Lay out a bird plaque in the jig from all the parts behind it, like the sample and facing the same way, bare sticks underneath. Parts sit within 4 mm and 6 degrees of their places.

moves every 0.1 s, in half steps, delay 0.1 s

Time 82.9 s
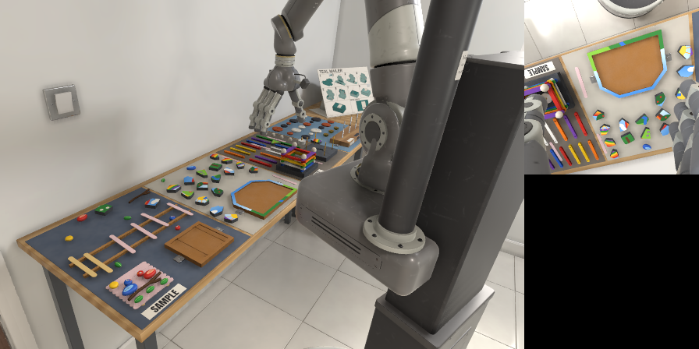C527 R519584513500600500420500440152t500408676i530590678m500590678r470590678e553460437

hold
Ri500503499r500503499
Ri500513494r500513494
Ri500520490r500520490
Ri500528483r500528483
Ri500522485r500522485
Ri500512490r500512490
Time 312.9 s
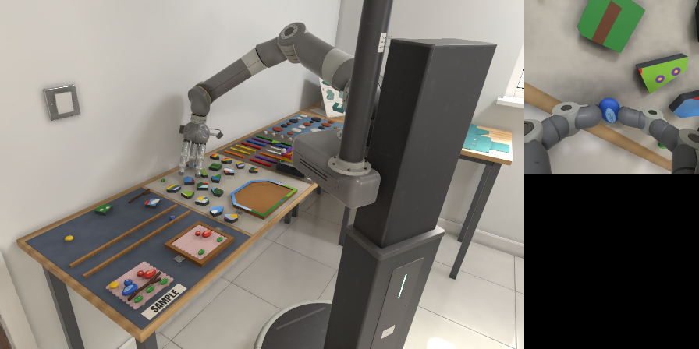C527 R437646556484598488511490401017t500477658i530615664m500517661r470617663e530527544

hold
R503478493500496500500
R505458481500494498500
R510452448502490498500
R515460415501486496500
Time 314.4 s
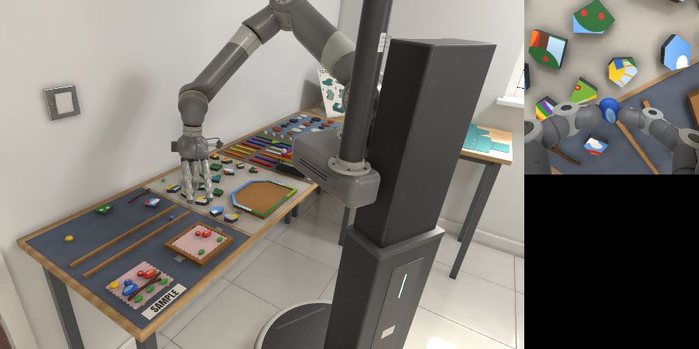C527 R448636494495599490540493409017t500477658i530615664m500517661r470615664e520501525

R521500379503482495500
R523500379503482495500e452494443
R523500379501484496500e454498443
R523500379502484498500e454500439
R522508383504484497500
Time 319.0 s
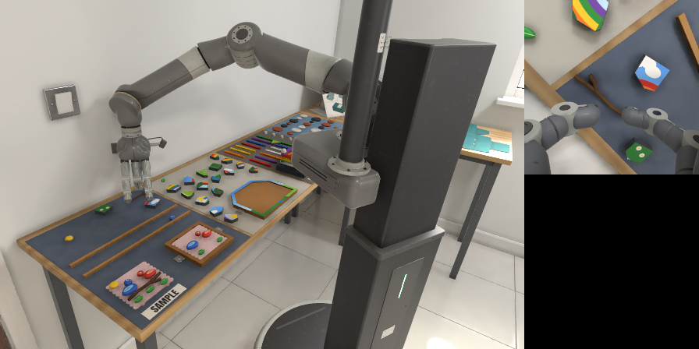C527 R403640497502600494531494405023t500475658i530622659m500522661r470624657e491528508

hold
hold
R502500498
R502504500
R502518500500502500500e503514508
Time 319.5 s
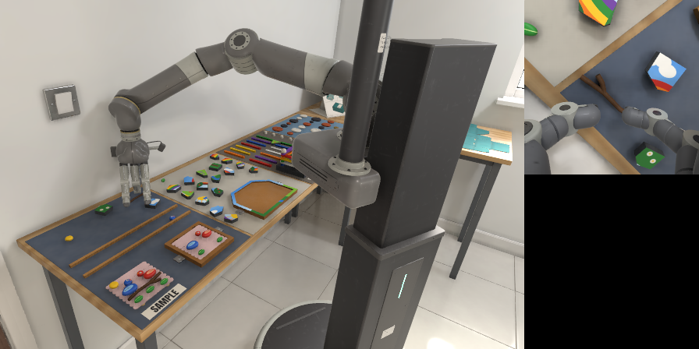C527 R402643498502600495530495405023t500475658i530622659m500522661r470624657e490531507

R504532497
R502530500
R500520500
R500512500
R500508500
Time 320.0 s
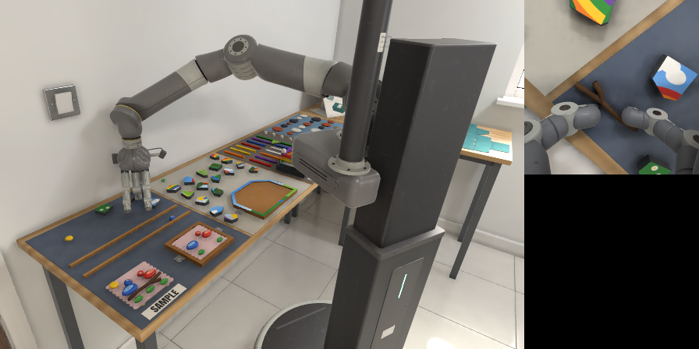C527 R402650498502600495529495405023t500475658i530622659m500522661r470624657e489535508

R500504500
hold
R502500500t500505500i500503497m500495500
Rt500506500m500494500
hold
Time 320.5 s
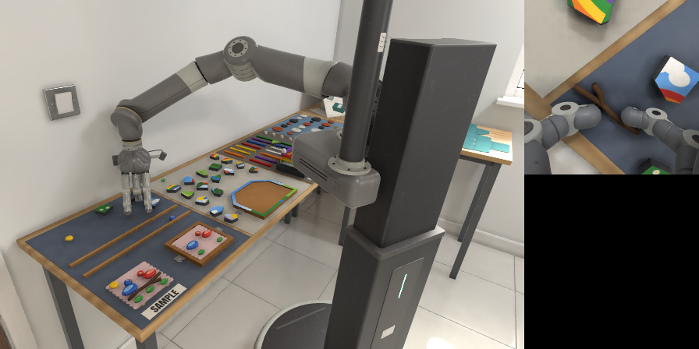C527 R402651498502600495529495405022t500476658i530622659m500521661r470624657e489536508

Rt500504500i500503497m500494500
Rt500503500m500494500
Rt500503499m500494499
Rt500504499m500494499
Rt500504500m500495500
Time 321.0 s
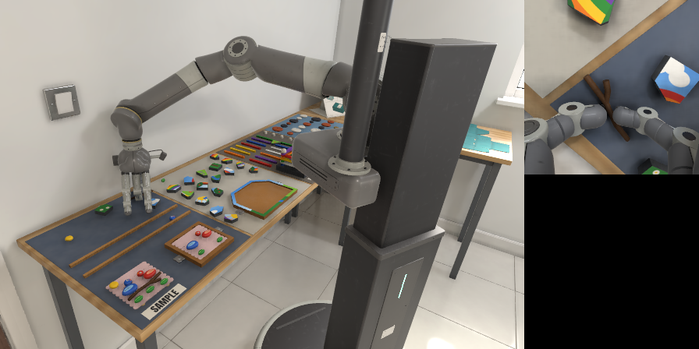C527 R402651498502600495529495405005t500483658i530621661m500511660r470624657e489536508

Rt500504500
Rt500504500m500498500
Rt500500499i500503497m500498498r500498501
Ri500501499r500496504
Rr500495504
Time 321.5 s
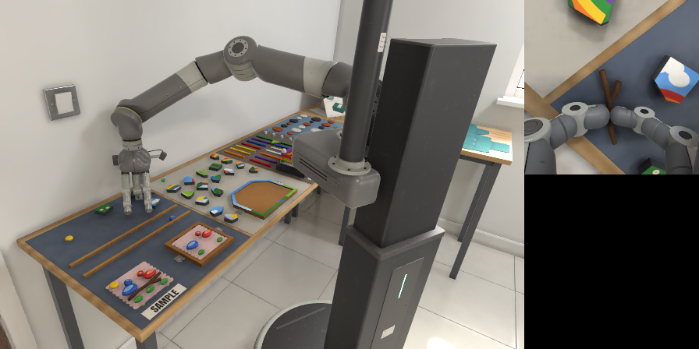C527 R402651498502600495530495405000t500485658i530620661m500508660r470623658e489536508

R500496500i500501499r500495504
R500492500
R500486500t500502499i500501499r500497502
R500484500
R500488502
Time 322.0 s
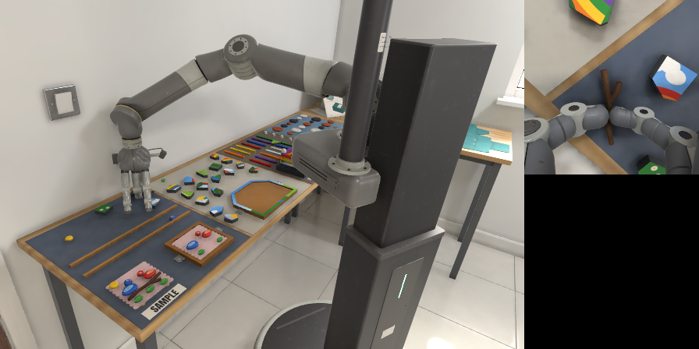C527 R402649498502600495530495405000t500485658i530617664m500508660r470617663e489535508

hold
hold
hold
R505480495500496500500
R512460488500492500500
R531450469502486500500
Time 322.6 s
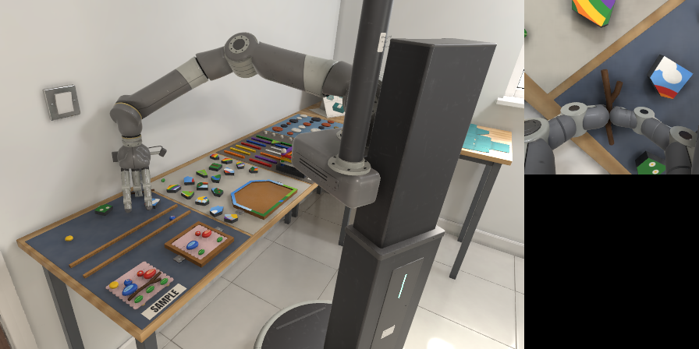C527 R403646498502600495531495405000t500485658i530616664m500508660r470616663e490533508

R554454447502482498500
R570468430504480497500
R579484423504478497500e524442500
R584494418504478497500
R584498418504478497500
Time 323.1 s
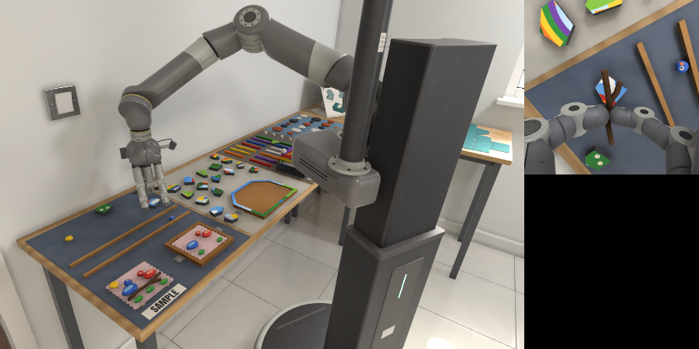C527 R416637485503600498545497410000t500485658i530616664m500508660r470616663e496515509

R584498418502478498500
R584500418502478498500
R584500420504478497500
R584500418504478497500e501470469
R584500418504478499500e499474468
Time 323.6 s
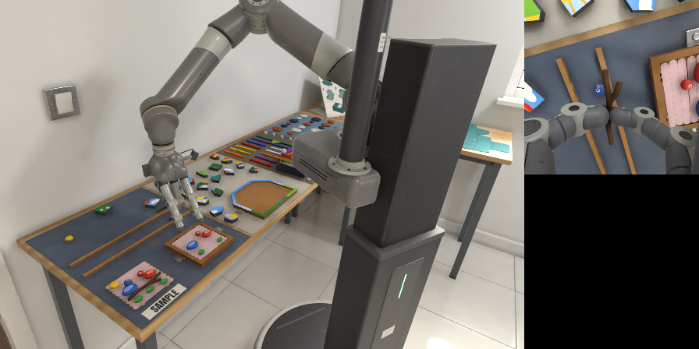C527 R442636460503600503564500423000t500485658i530616664m500508660r470616663e499502502

R582500420502478500500
R578508421502478498500
R572518430504482497500
R551530451502486500500
R530534473500488500500
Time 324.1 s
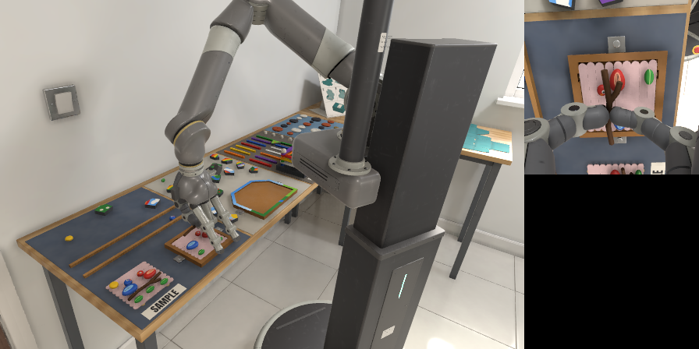C527 R464638438503600508579503438000t500485658i530616664m500508660r470616663e497496490

R513524490
R502508498
R500498500500500500500
hold
hold
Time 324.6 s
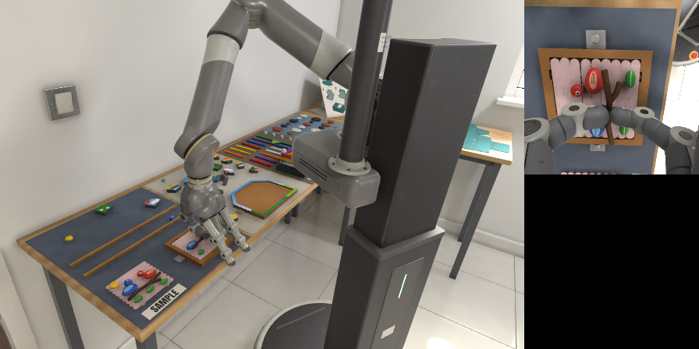C527 R468643435502600508582503443000t500485658i530616664m500508660r470616663e494498487

hold
R500510500
R500520500
R500518500
R500510500t500501500i500502498m500498500
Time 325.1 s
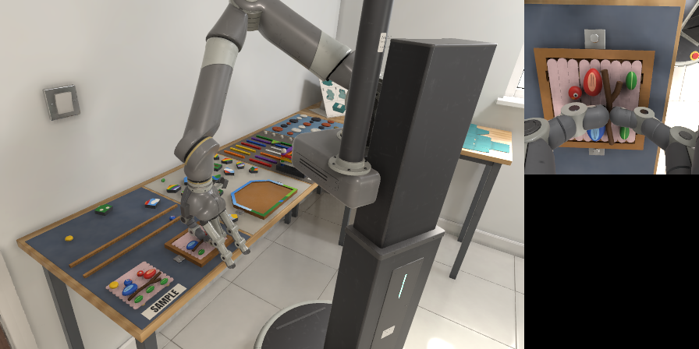C527 R468645435502600508582503443000t500485658i530616664m500508660r470616663e493500486

Ri500501499m500499500
Rt500499500i500501500m500501500
Rt500498500m500503500
Rt500497500
Rt500499500i500505496m500505500r500503498
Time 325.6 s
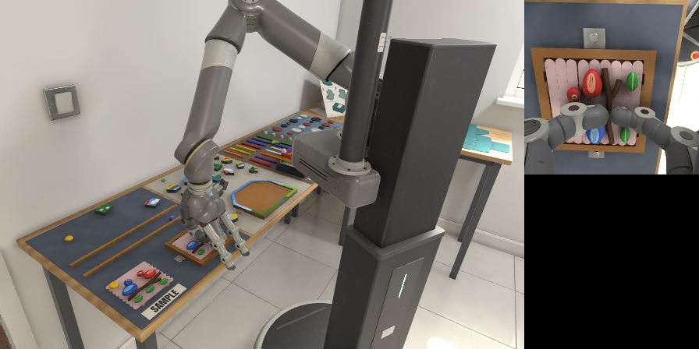C527 R468647435502600508582503443002t500484658i530615665m500509660r470616663e492501486

Ri500507495r500506496
Rt500501500i500507494m500503500r500507495
hold
Ri500503497r500502498
Ri500505496
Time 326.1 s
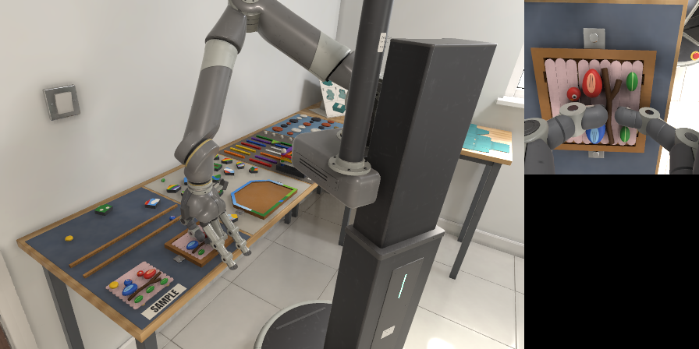C527 R468647435502600508582503443007t500483658i530620661m500514660r470624658e492501486

Rr500501499
Rr500503497
R500496500
R497480505498508498500
R492462515498518498500t500496500m500504500
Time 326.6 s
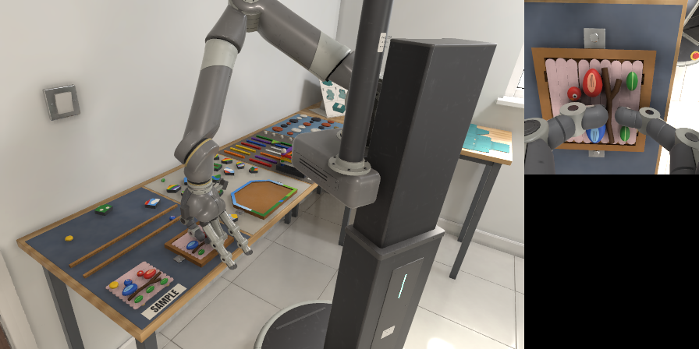C527 R468646435502600508581503442007t500484658i530625657m500514660r470622659e492501486

R477454544498530498500t500493500m500508500r500504496e534480547
R461458571495540497500t500493500e539486565
R448474593493546497500e535498569
R442490603494548499500e529510566
R440498605494550499500e524520561
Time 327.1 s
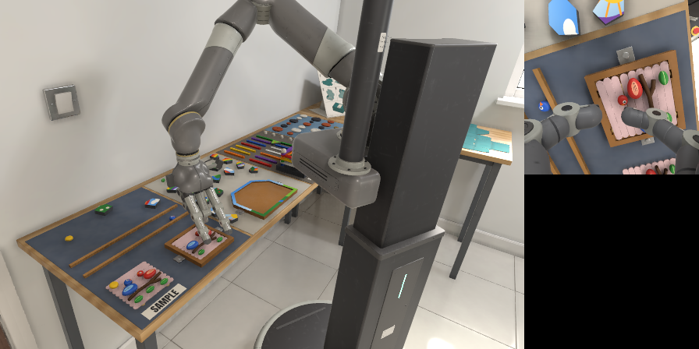C527 R460636449506600503560499420021t500477658i530625657m500521660r470622659e501496499

R440500605494550501500e523522555
R442500605496550501500e520524549
R444500602496550501500
R442500603494548503500
R442500605494548503500
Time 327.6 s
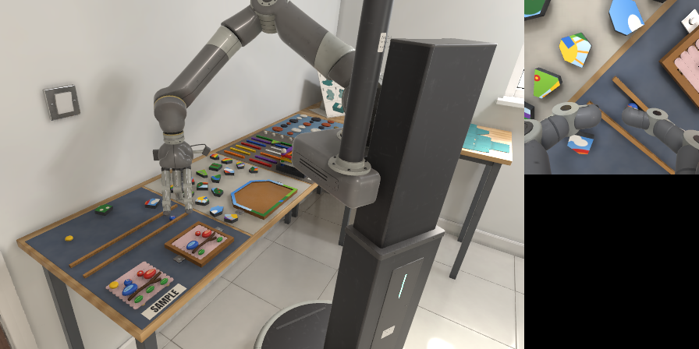C527 R441636481505600493511493401022t500476658i530625657m500522660r470622659e507503514

R442500605496550503500
R442500603497550505500
R442502603497548505500
R444502604497548505500e502542526
R447508598497546507500
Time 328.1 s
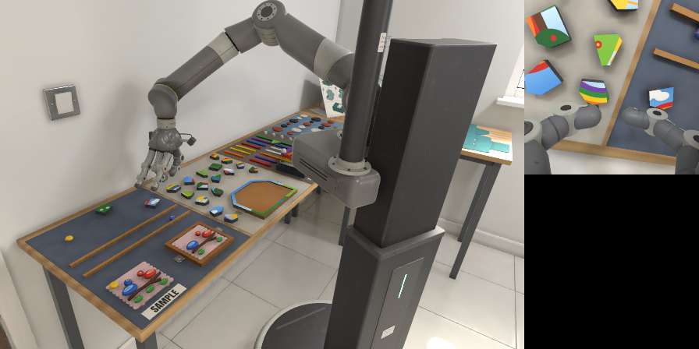C527 R425636510498599488464488407022t500476658i530625657m500522660r470622659e509512523

R451518587499544506500
R465530560499536504500
R479536534501524504500
R490524514501512504500
hold
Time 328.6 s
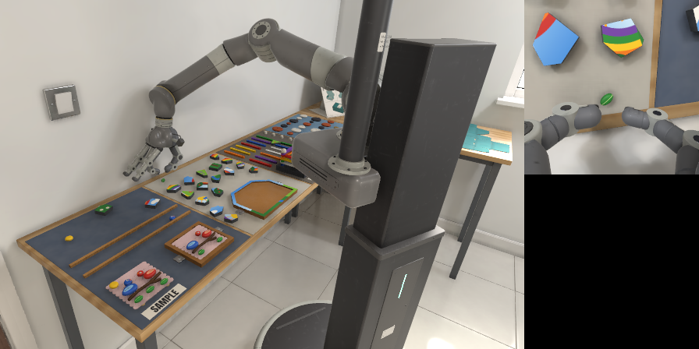C527 R414643528491599487436485425022t500476658i530625657m500522660r470622659e506525526

R502500498502500502500
hold
hold
R500518500
R500534500
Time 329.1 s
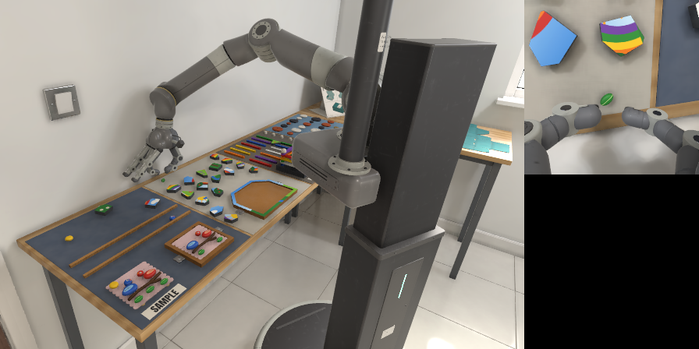C527 R414643528490599488435484425022t500476658i530625657m500522660r470622659e506525526

R500532498
R500520500
R502512500
R500508500
hold
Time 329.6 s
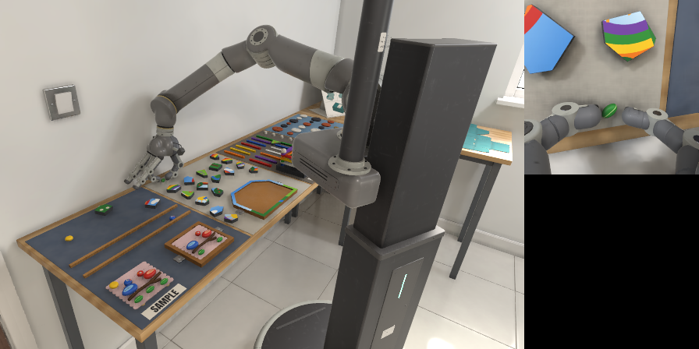C527 R415650527490599488436485425022t500476658i530625657m500522660r470622659e505529526

hold
Rt500505500m500496500r500503498
Rt500506500m500495500
Rm500495500
Rt500504500m500495500
Rt500503500m500495500
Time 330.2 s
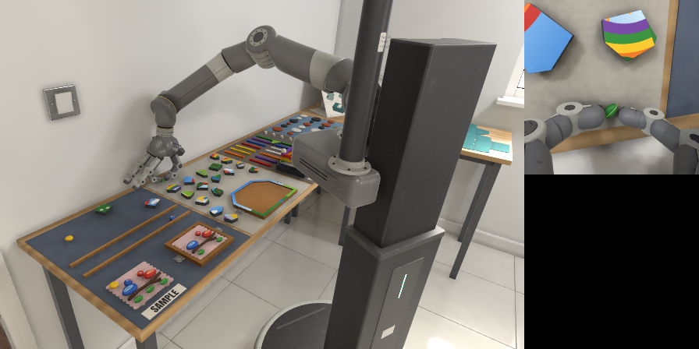C527 R414650527490599488436485425013t500481658i530625657m500517660r470624657e505530526

Rt500503500m500495500
Rt500503500m500495500
Rt500501500m500498500
Rt500500499i500497502m500498498r500498502
Ri500496504r500495504
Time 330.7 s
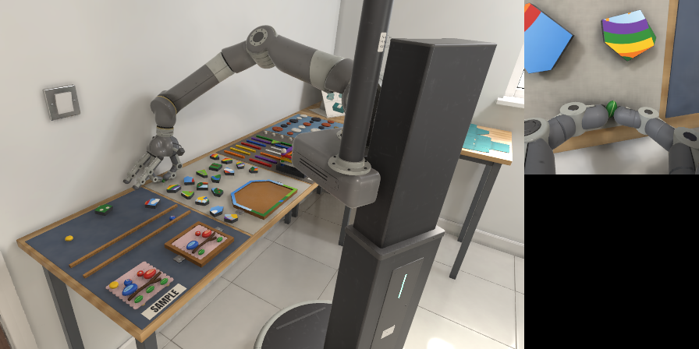C527 R414650527490599488436485425005t500484658i530625657m500512661r470625657e505529526

Rt500501499i500494505m500497498r500494505
Ri500494505r500494505
R502498500i500496503m500498500
R502494500i500497502r500497503
R500492500i500498502
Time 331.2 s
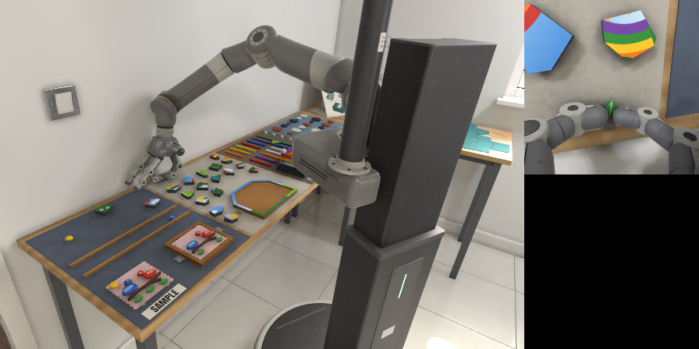C527 R415650527490599488436485425005t500483658i530618663m500512660r470618663e505529526

R500488500
R500486500r500502498
R500490502i500501499
Ri500503498
R500500500
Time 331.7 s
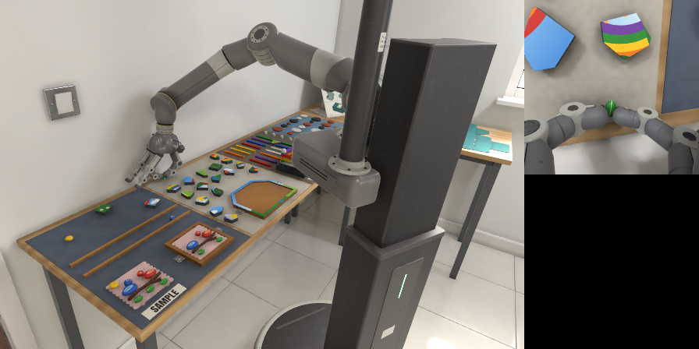C527 R415647527490599488436485425005t500484658i530616664m500512660r470616664e505527526

Ri500500499
R500496498
R503478495i500498501
R510460484
R528452457
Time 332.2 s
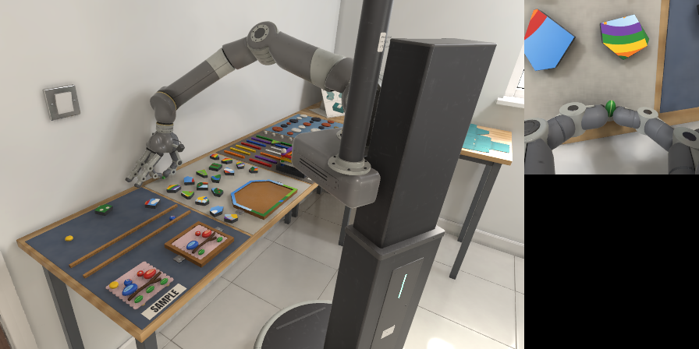C527 R415646527490599488436484425005t500484658i530617663m500512660r470615665e506526526

R543456428e528434496
R554470410
R561486401500502498500
R562496395500516500500
R562500395500532502500
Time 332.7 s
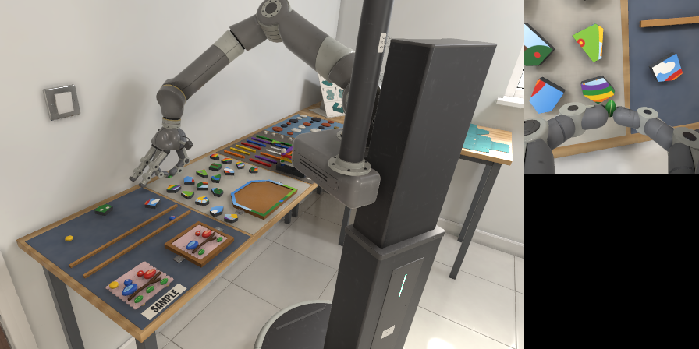C527 R427636507490599489435485426005t500484658i530616663m500512660r470615665e512508523

R561500401500542500500e487424421
R556500408500546500500e480428402
R547500417500544502500e482440400
R545498428500540502500
R542498433500538500500
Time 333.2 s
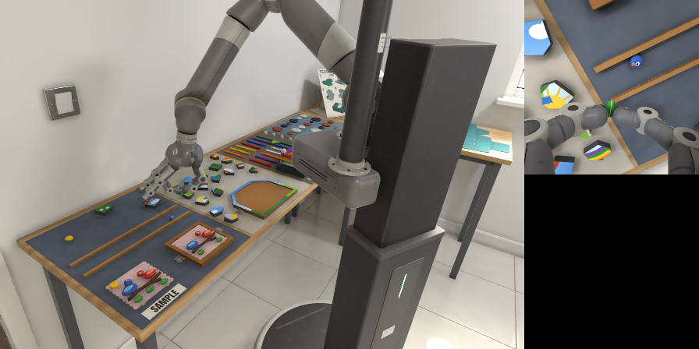C527 R443636481484599495412483455005t500484658i530616663m500512660r470615665e509488500

R538500435502536500500
R537500437502532500500
R537500439502530500500
R535500442502532500500
R538500435502536500500e505486404
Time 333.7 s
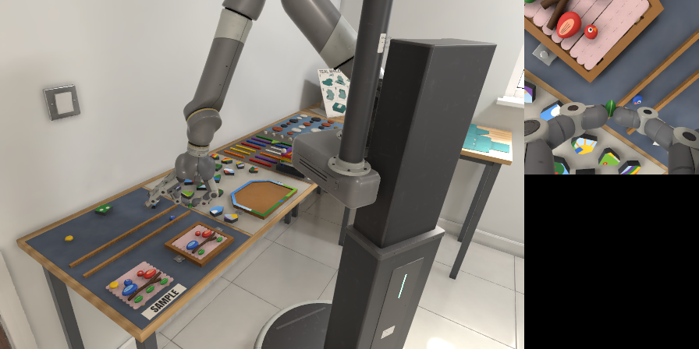C527 R454636463483598502402483486005t500484658i530616663m500512660r470615665e507479472

R543500426504538499500e509488407
R544502424504540501500e512492411
R546508422502542502500e511500415
R546514420502544500500e507508420
R537526437504538499500e498518427
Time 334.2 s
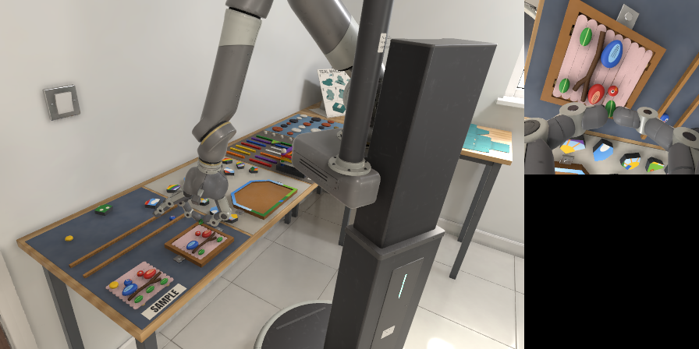C527 R465637443484598510404482523005t500484658i530616663m500512660r470615665e509476446

R524536462502530500500e488528437
R513528482500518500500e490522463
R503510493500506500500e496508488
Re498502500
hold
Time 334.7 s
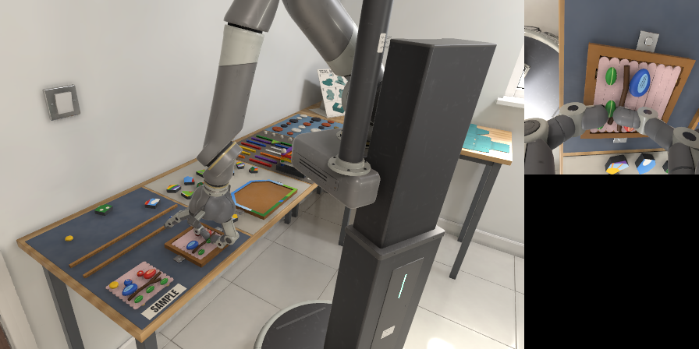C527 R471643433487598515412482544005t500484658i530616663m500512660r470615665e508481433

hold
R500502500
R502504500500502500500
R500510500
R500514500
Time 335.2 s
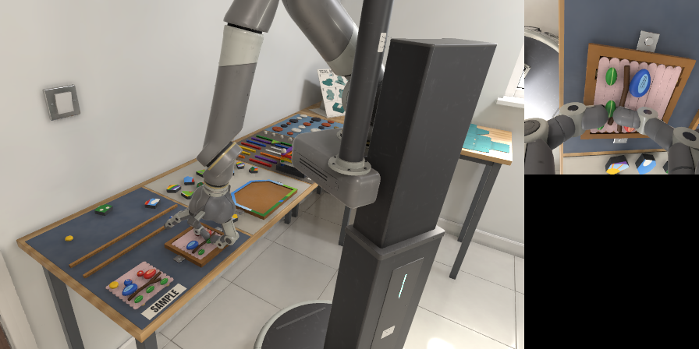C527 R471644433487598515412482544005t500484658i530616663m500512660r470615665e508481432

R500514500
R500510500i500499501m500498499
Rt500501500m500499500r500502499
Rt500499500i500500499m500501500r500501500
R502500502t500498500i500500499m500502500
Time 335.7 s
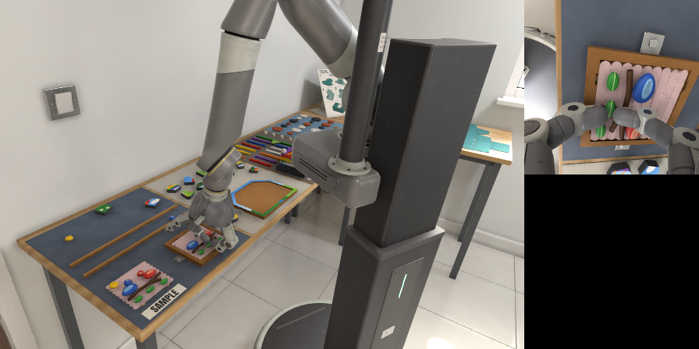C527 R471647433487598515412482545005t500484658i530616664m500512660r470615665e506484430

Rt500497500i500501499m500503500
Rt500499500i500504497m500504500r500503497
R500500500i500505497r500507494
Ri500505496m500501500r500508493
Ri500505496r500509492
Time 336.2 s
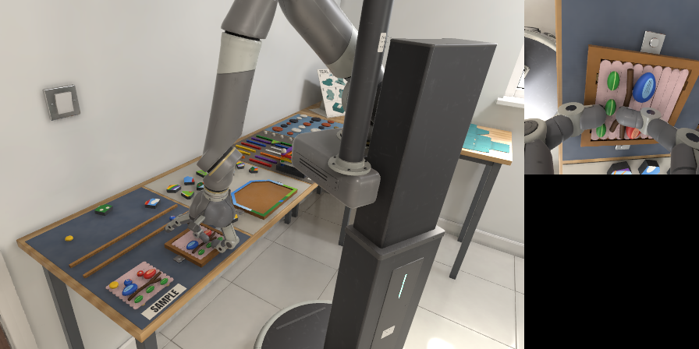C527 R471647433487598515412482545011t500482658i530619661m500516660r470615665e507484430

Ri500504497r500509492
Rr500507494
Rr500503497
Rr500504496
R500498500
